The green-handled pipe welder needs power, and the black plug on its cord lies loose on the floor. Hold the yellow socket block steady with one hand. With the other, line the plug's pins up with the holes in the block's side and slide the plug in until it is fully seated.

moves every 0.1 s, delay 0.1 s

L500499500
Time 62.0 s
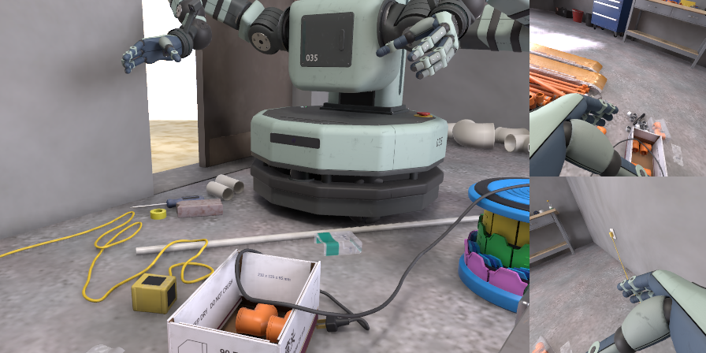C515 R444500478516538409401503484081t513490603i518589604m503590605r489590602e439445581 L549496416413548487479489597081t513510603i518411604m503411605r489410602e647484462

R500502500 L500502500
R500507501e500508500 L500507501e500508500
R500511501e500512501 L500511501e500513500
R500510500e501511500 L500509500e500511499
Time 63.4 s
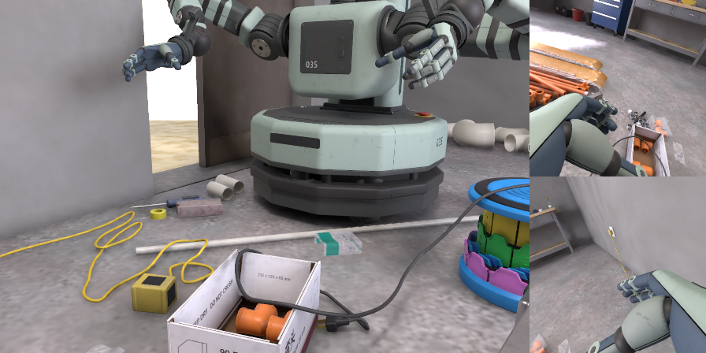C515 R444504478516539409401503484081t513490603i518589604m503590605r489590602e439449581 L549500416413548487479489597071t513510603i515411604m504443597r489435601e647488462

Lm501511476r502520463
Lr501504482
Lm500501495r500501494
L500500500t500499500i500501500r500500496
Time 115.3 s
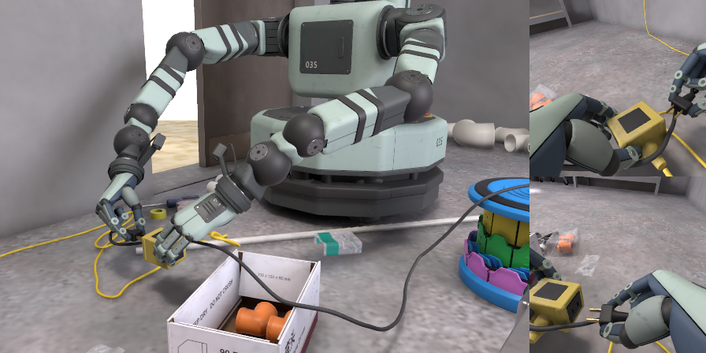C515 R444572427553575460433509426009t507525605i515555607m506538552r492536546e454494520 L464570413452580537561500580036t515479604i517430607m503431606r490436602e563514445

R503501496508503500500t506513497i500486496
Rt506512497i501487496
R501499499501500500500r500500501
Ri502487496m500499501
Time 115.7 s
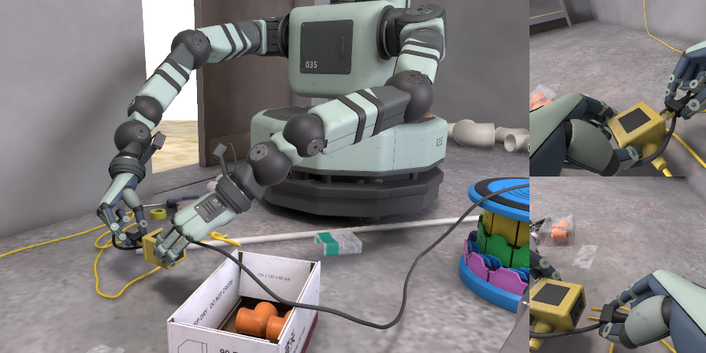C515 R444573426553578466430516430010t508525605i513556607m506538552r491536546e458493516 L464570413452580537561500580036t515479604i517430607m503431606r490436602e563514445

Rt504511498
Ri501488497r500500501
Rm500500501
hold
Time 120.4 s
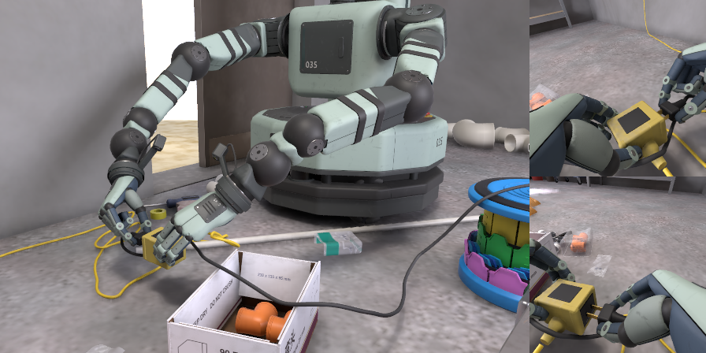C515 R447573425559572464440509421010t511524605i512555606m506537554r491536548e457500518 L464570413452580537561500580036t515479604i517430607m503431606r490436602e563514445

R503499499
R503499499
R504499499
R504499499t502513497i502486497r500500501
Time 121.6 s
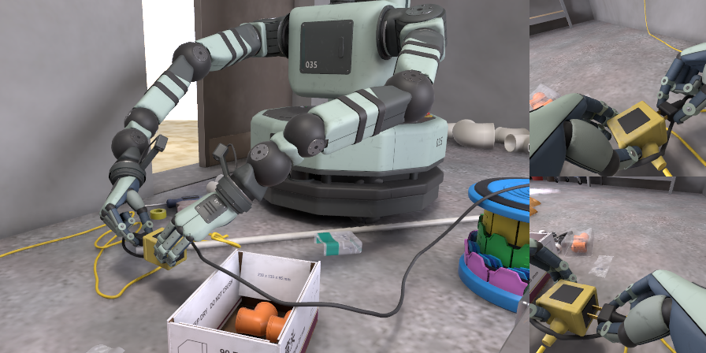C515 R448573424559572464440509421009t511524605i513555607m506537553r491536547e458500518 L464570413452580536560500580036t515479604i517430607m503431606r490436602e563514445

hold
Rt503516496i502484495
R501499500t502512497i501488497
R502499500500501499500m500500501r500500501 L500498501501499500500
R503499499501502498500t502512497 L499498501502498501500
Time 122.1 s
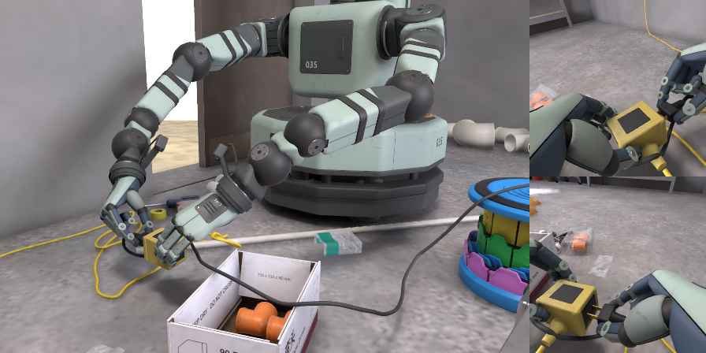C515 R448573424559573464440509421010t511524605i513555607m506537553r491536547e458500517 L464570413452580536560500580036t515479604i517430607m503431606r490436602e564514445

R503498499501502498500 L499498501502498501500
R505498498500502498500 L499499502502498501500
R505499498500502497500t503513497i502486496 L498498502502498501500
R505499498t503515496i502484495 L498498502501498501500
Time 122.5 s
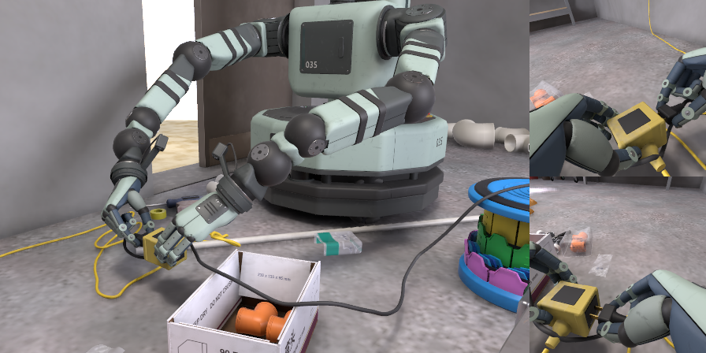C515 R449573423559571463438512423010t510524605i513555607m506537554r491536548e458499517 L464570413451579537558498582036t514479604i517430607m502431606r490436602e564515445

Rt503516496i502483495m500500499r500500499 L497498503
Rt504517495i503482494
Rt504519494i503481493
Ri503480493
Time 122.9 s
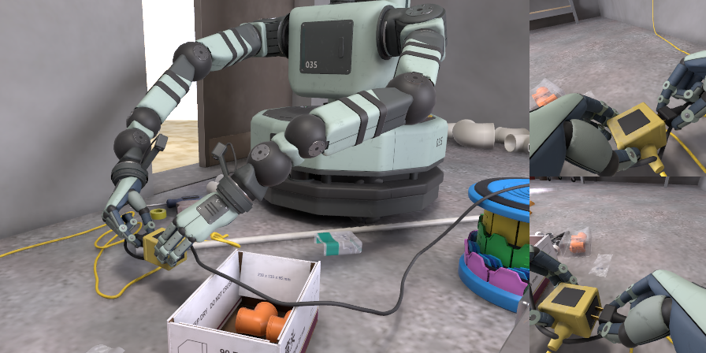C515 R449573423560570462437513423010t510524605i512555607m506537553r491536547e458500517 L464570413449578536556498583036t513479604i517430607m502431606r490436602e564515445

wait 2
Rt505522493i504478492
R505499499500500499500t507533486i507467485m500500501r500500501 L498498503501500501500
R506499498500501498500t508541478i509460476 L497498504502499501500
R507499497500502497500r500500499 L496498504502498501500
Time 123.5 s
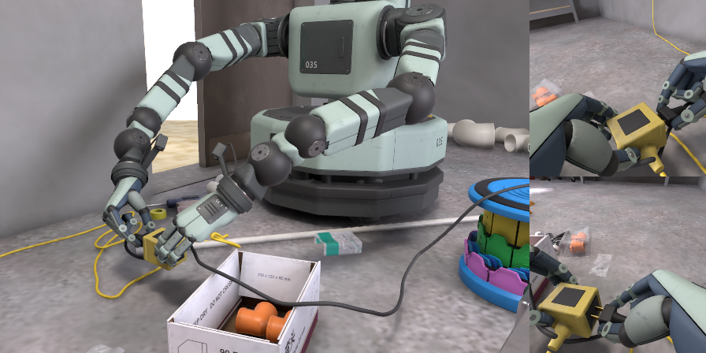C515 R449573423560570462437513424009t509524605i512554606m506537553r491536547e458500517 L464570413449578537556498583036t512479604i517430607m502431606r490436602e564515445

R507499497m500501499r500500499 L496498504502498501500
R507499498500501498500 L496498504
R508499498500501497500 L496497504502499501500
R508499497500501497500 L495497505502498502500
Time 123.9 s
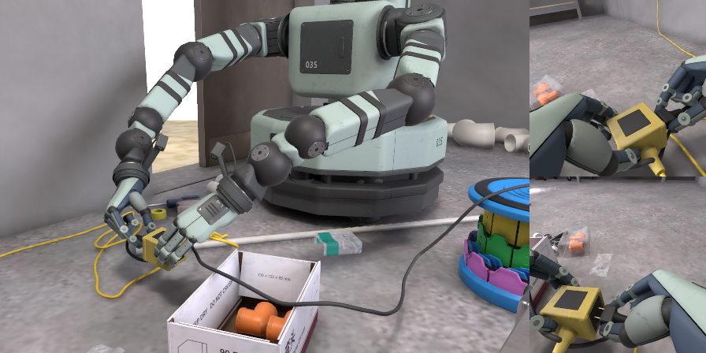C515 R450573422561569461435515425008t508525605i512554606m506538553r491536547e459500517 L464570413448577537553496584038t512480604i517430607m502430607r490436602e564516445

R509499496500501497500 L495497505502498502500
R510499496500501497500 L495497506502499502500
R510499497500501497500 L494497506502499502500
R511499496500501497500 L493498507502499501500
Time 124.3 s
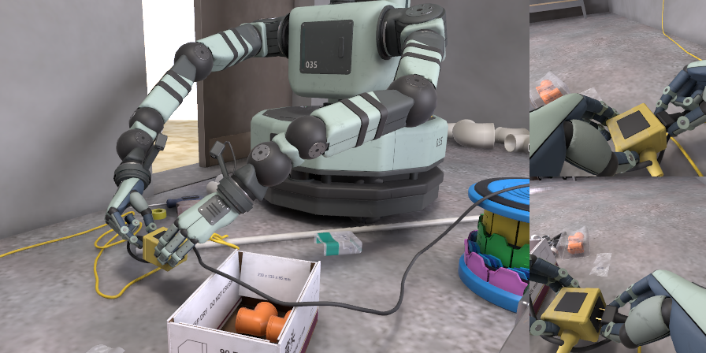C515 R451573421562567460434518427008t506525604i512554606m506538552r491536547e459500517 L464569413446575537550494586039t509481604i517429607m502429607r490436602e565516445

R511499496500501497500 L493497507502499501500
Lt509463484i500517497m501526493r500501500
R511499497 L493497508501501502500
hold
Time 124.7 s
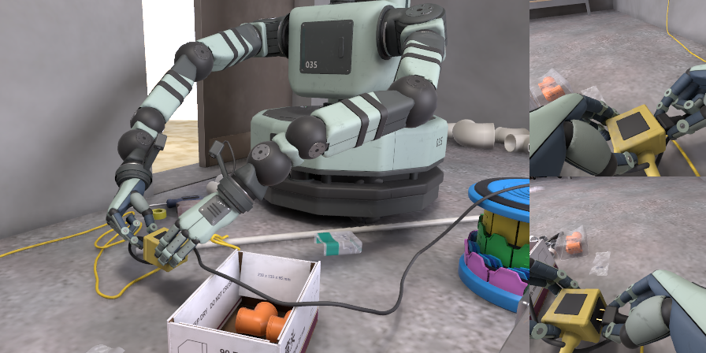C515 R451573421563566459432520429008t505526604i512554606m506538552r491536548e459500516 L464569413444575536548493587039t507481604i517429606m502428607r490436602e565516446

hold
hold
hold
R511499496 L492497508501501501500
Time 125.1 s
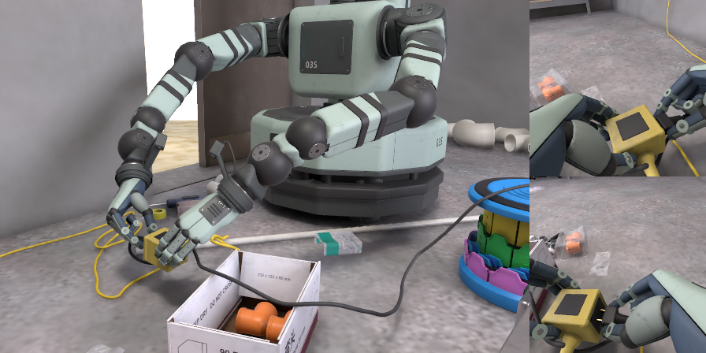C515 R451573421563566459432520429008t505526604i512554606m506538552r491536548e459500516 L464569413444575536548493588039t506481604i516429606m501428607r489436602e565517446

R512499495500499498500 L491496508500500500500
R514499495 L491496509500500500500m502528493r501503500
R515499495500499498500 L491496510501500500500
R515499494 L490495510501500500500
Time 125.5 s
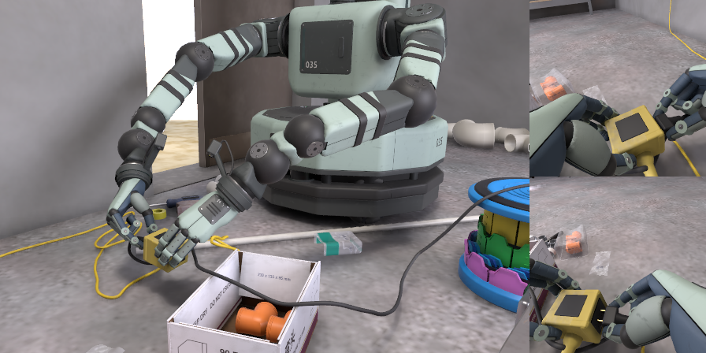C515 R451573421563566459432521430008t504526604i513554606m506538552r491536548e460500516 L464569413445576535546493588039t505481603i516430606m501428607r489436602e565516446

R516499494500498498500 L489495510500500500500
R517499494500498497500 L489495511500500500500
R518499494 L489495512501500500500
R518499494 L488495512501500500500
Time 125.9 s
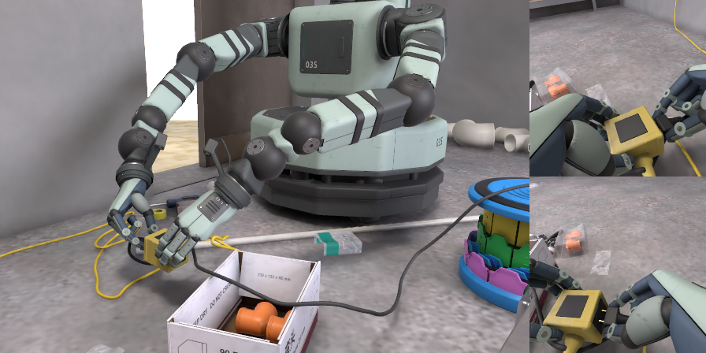C515 R452573420563566460432523430007t502526604i513554606m506538552r491536548e461500515 L464569413446578533543492590039t503481603i516430606m501428607r488436603e564516446

R518500493500498497500 L487494513501501500500
R519500493 L487494513501501500500t513463484i501517497
R520500493500498497500 L487495513501501501500
R520499493 L486495514501501501500
